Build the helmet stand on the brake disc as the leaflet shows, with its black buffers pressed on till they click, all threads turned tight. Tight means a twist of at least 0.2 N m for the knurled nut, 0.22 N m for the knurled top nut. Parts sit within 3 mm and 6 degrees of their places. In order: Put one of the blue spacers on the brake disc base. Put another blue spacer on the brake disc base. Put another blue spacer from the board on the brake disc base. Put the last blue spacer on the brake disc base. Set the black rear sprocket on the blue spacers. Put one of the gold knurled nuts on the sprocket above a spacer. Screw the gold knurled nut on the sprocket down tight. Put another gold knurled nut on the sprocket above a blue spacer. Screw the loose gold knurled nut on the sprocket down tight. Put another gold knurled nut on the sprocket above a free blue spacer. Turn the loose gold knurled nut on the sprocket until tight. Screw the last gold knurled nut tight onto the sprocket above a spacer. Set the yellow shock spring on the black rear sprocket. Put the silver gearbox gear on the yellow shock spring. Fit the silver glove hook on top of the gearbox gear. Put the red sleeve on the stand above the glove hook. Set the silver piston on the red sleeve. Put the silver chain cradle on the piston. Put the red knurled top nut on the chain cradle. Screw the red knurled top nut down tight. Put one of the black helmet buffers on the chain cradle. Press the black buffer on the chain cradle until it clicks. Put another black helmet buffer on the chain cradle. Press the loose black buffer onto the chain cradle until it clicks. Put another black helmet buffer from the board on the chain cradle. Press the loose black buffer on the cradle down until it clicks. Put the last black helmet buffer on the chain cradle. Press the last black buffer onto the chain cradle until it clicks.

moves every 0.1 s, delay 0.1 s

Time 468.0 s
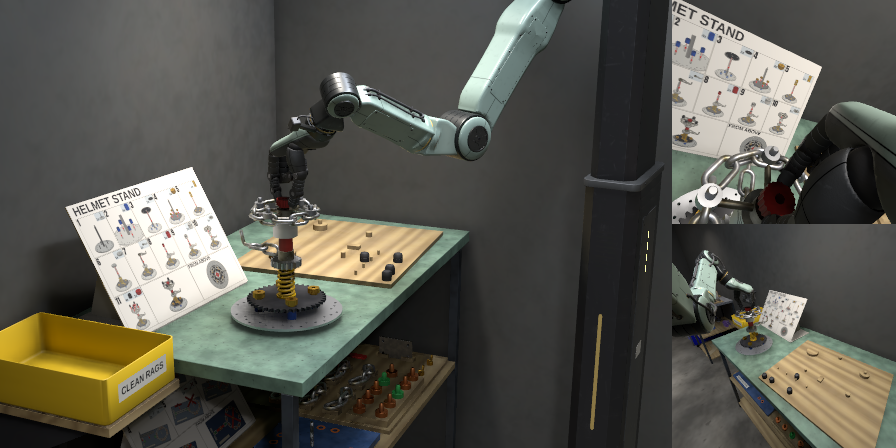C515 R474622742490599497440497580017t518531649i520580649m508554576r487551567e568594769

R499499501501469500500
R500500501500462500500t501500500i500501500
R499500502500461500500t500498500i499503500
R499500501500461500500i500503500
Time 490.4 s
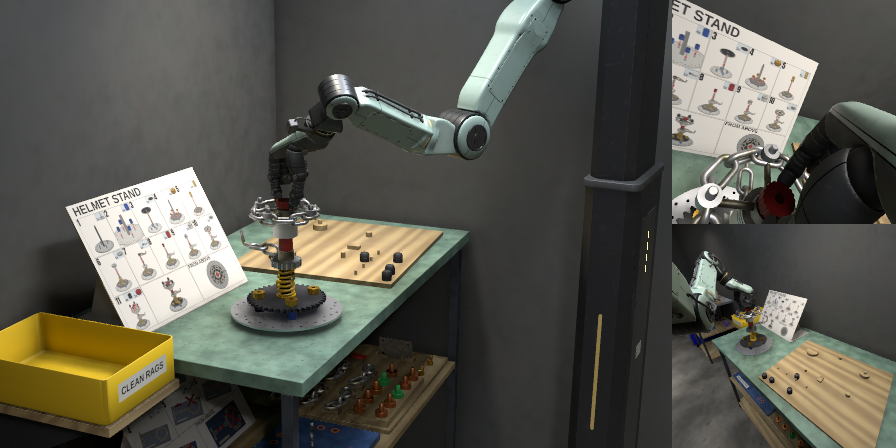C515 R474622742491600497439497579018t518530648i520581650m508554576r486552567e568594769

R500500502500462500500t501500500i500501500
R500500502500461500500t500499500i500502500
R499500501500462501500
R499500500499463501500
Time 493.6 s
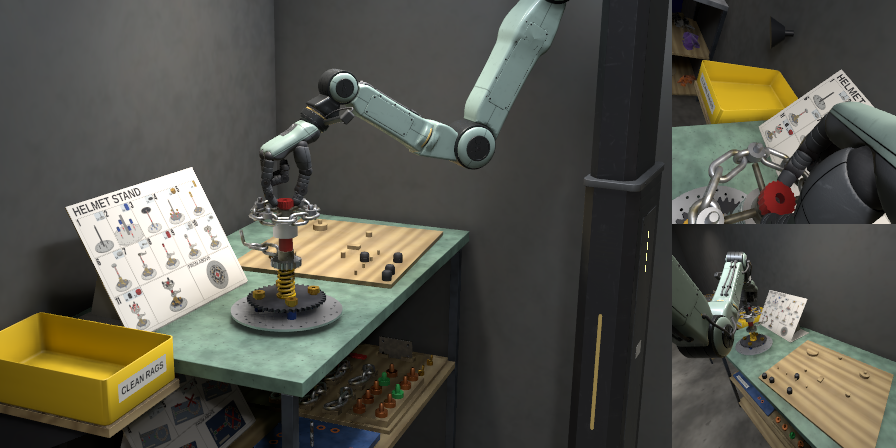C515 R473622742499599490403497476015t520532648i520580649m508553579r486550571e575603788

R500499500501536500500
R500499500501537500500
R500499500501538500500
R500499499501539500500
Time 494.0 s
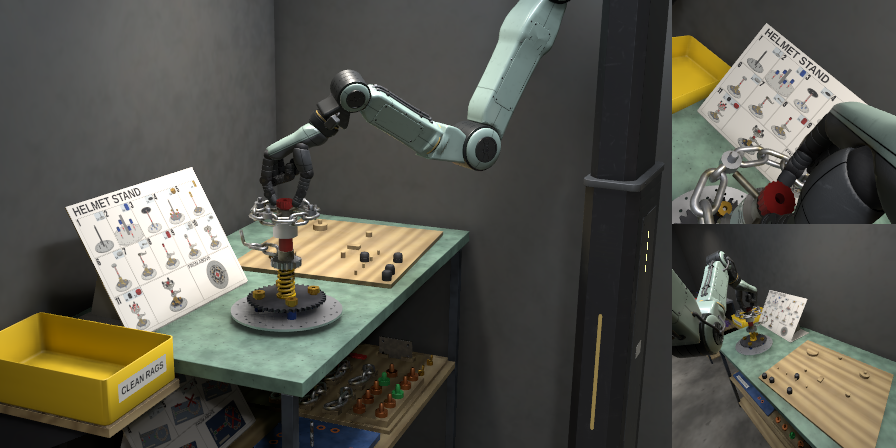C515 R473622742494599492405497531016t520532648i520580649m508554576r486551568e575602780

R500499499501539499500
R500499500501534499500t502515497i502487497
R499499500501521499500t500502500i500498500
R499499501501503499500t501500500i500501500
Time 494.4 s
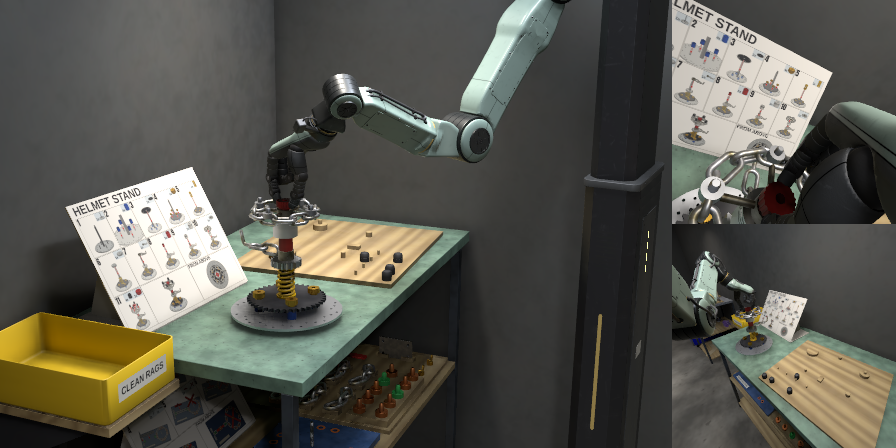C515 R473622742491599496436497576016t519532648i520580649m508554576r486551568e569595770

R500500502500482499500t502500500
R500500502500467499500t502500500i500501500
R500500502500461500500i500501500
R499501501500460500500t500499499i500502500
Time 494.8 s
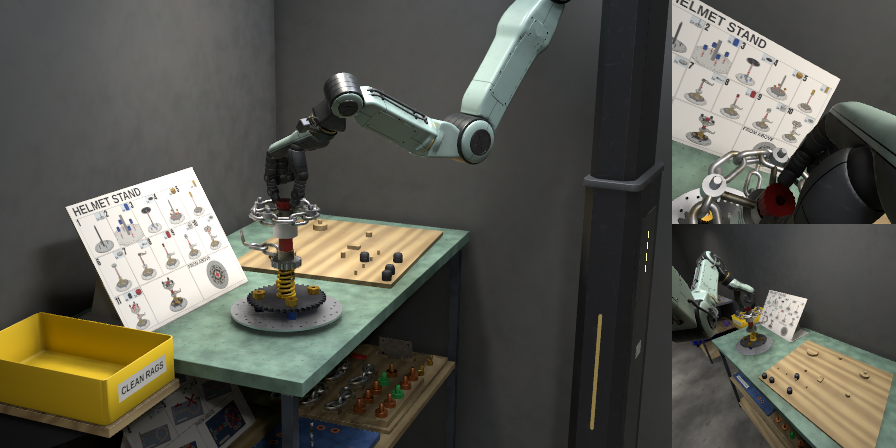C515 R473622742492600495422497563019t520529649i520581650m508554576r486551568e571598774

R499501501500461500500t499500499
R499501500500462500500
R499501500500463500500i500499500
R499501500499464500500
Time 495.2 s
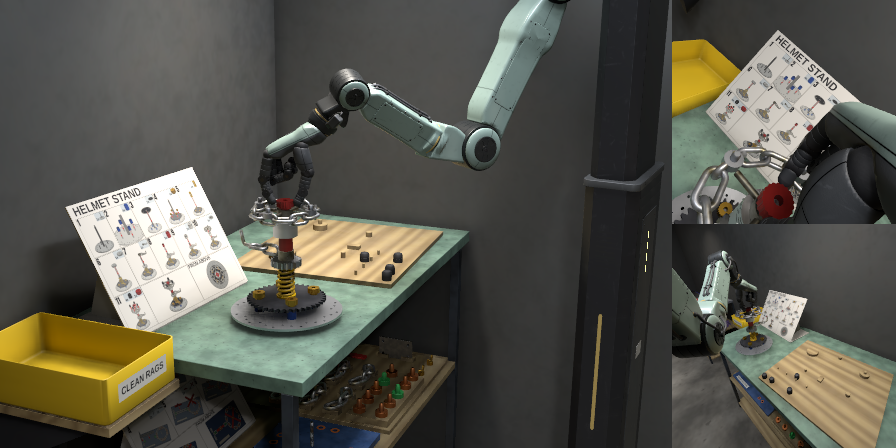C515 R473622742496600492401496509021t520528648i520583650m508554576r486551568e576603783

R500501501499464499500t499501500
R500501501500464499500
R499501500500463499500t500499500i500501500m500499504r500499503
R499501499499462500500r500499504
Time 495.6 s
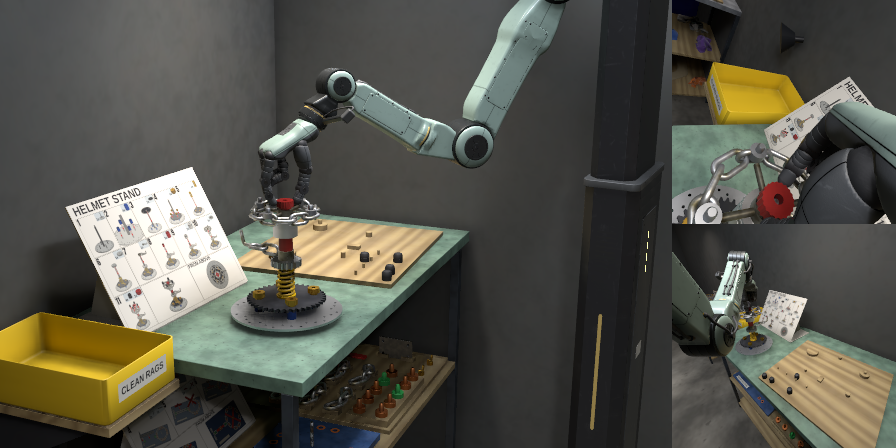C515 R473622742500600492410497457020t519528648i520582650m508554576r486551568e572602789

R499500499499461500500
R500500499499461499500i499501500m500500505r500499505
R500500500499460499500i499502500m500500507r500499506
R499500500499460499500m500500504r500499506
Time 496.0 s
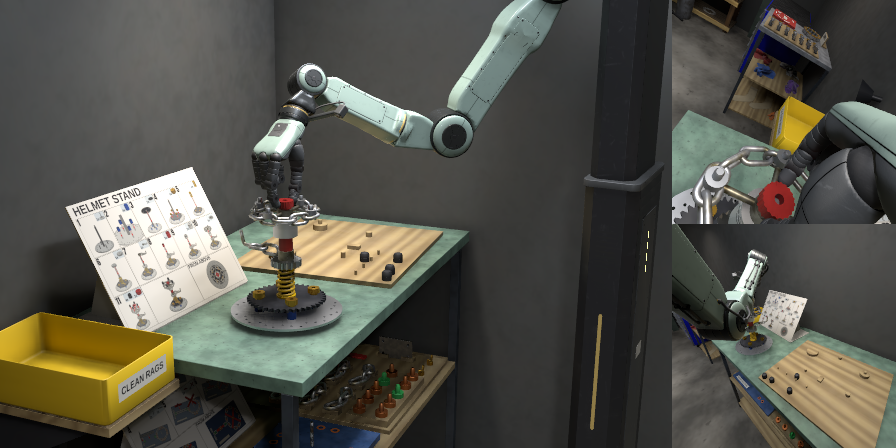C515 R473622742505600493447497415022t519527648i520583650m508553581r486550573e560596792

R499499499500462499500m500500503
R500499499500464499500m500500503r500500502
R501499499499471500500t500502500i500498500m499500505r500500502
R501498500499483500500t500504500i500496500
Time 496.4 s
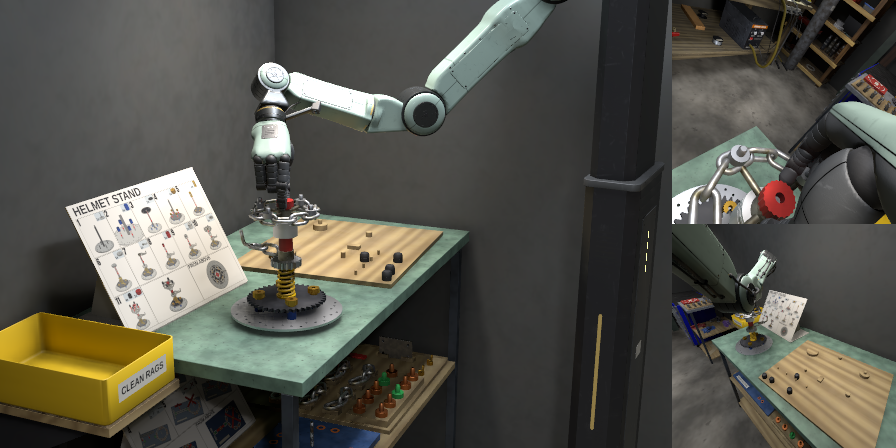C515 R473623742509600497502497400022t519527648i520585650m508552586r486549578e545583790

R501499500500499500500
R501499501500517499500i500496500
R501500501500530499500t500501500i500499500
R501500501500536500500t501510498i501490498m500500498r500500498
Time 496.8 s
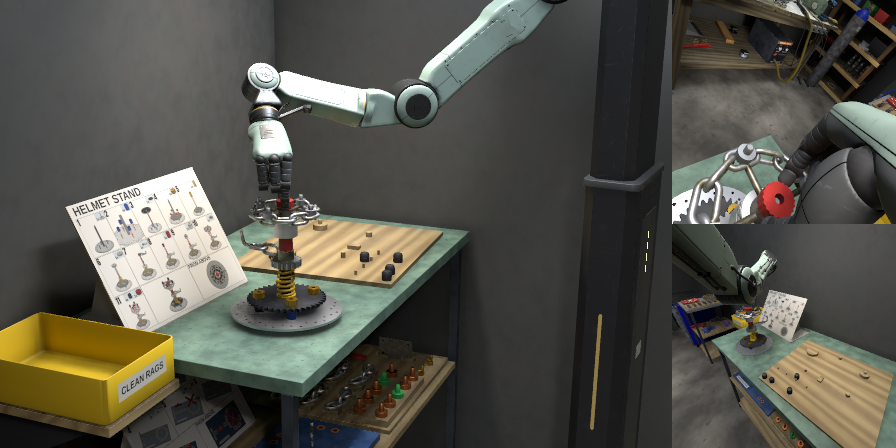C515 R473622742509600497506496400018t519530648i520582650m508552590r486549580e544581790

R501500501500538500500t502519495i503481495m501500496r500500496
R501500501500539500500t503523494i504477493
R501500501500539501500m500500496r500500496
R501500500500538501500t504524494i504477493m500500496r500500497
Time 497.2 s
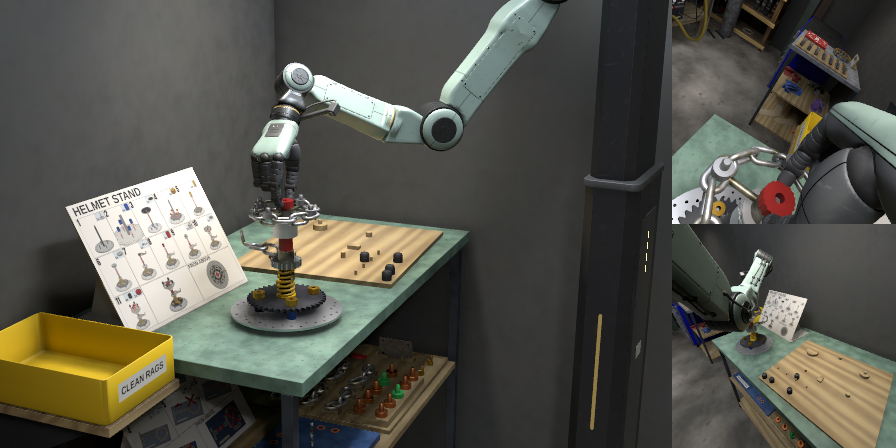C515 R473622742507600493451497413015t518532648i521580650m508552586r486549577e559595792

R501500500500537500500t504524493i503477493m500500496r500500497
R501500500500536500500m500500496r500501497
R501500500501536500500t505522494i502478493m500500496r500501497
R500500500501536500500t504521494i502480494m500500496r500501497
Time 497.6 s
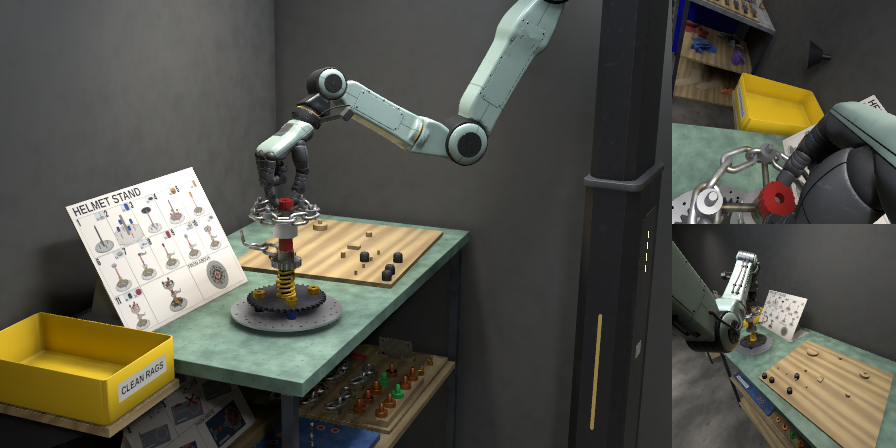C515 R473622742502599490412497452015t518532648i521580650m508552581r486549573e571602790

R500500500501535501500t504520494m500500497r500501497
R501500499501535501500t504520495i503481495m500501498r500501497
R500500499501537500500t504519495i503482495m500501498r500501498
R500500499501538500500m500502499r500501498
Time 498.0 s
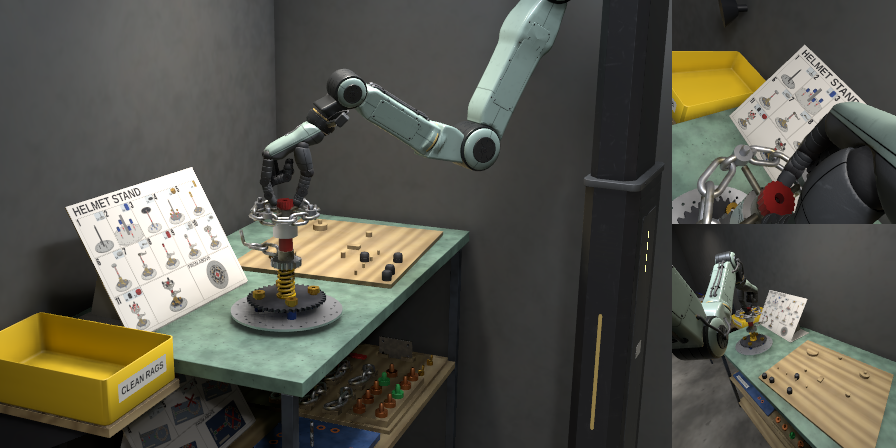C515 R473622742496599491400497504015t519532648i520580650m508552577r486551569e576603784

R500500499501538500500t503518495i502483495m500501499r500501499
R500500499501539500500t503517496i502484496
R500500499501539499500i502485496
R500500500501531499500
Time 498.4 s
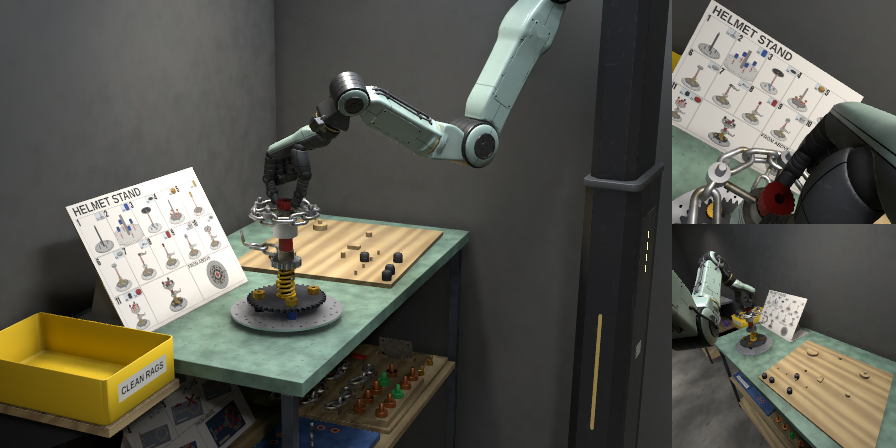C515 R473622742492599494419497559016t519532648i520580650m508554576r486552567e572599775

R499499500501516500500t503516496
Ri502486496
hold
Rt504516496
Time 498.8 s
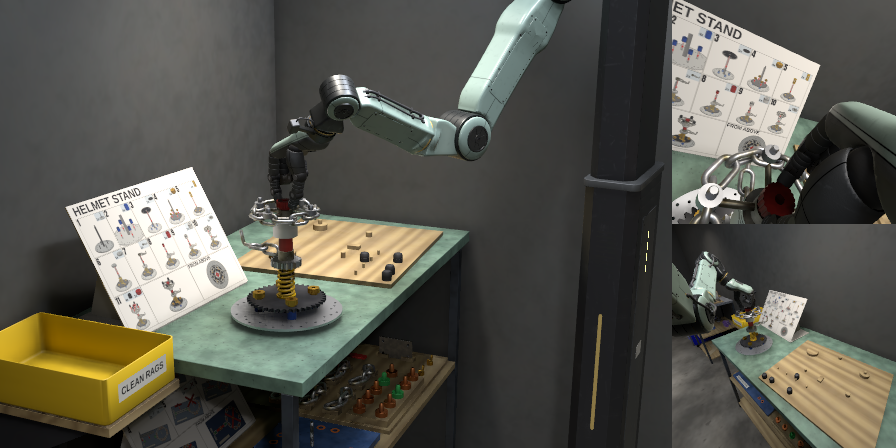C515 R474622742490599497439496579016t518531648i520579650m508554576r486552567e568594769

R499500500500501499500t502509498i501493498
R499500500500503499500t500501500i500499500
R499500500501496499500t500499500i500501500
R499500500501479500500
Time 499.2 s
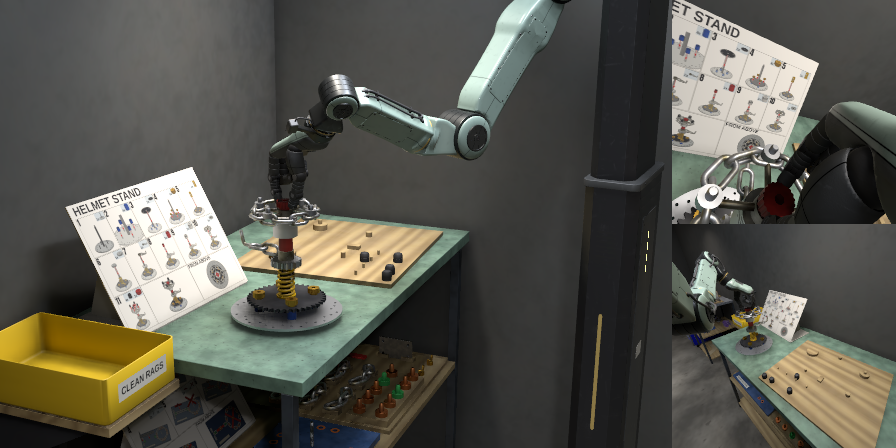C515 R473622742490599497441497581018t518530648i520580650m508554576r486552567e567594769

R499500501500466500500t501500500i500501500
R500500502500462500500t500499500i500501500
R500500502500461500500t499498500i499503500
R499500501500461500500
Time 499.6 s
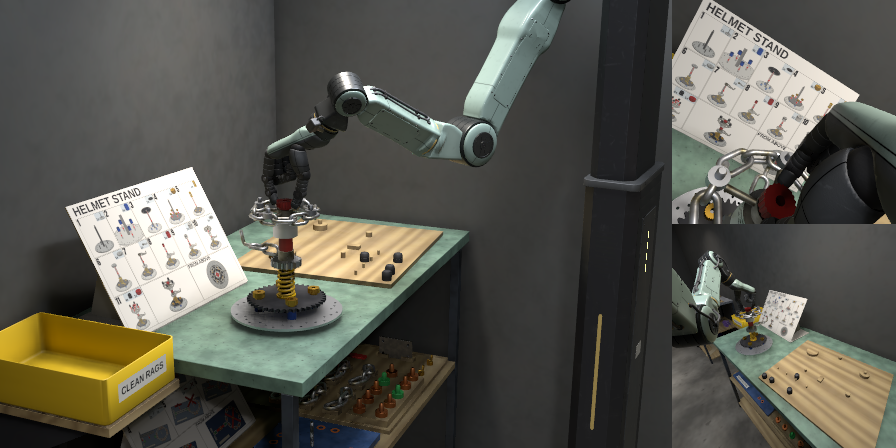C515 R473622742493600494413497549021t519528649i520582650m508554576r486552567e573600776

R499500500499462500500t500499500i500502500m500500501r500499501
R499501500499463500500m500499506r500498506
R499501501499464500500t501500500m500499507
R499500501499464500500m500500507r500499506
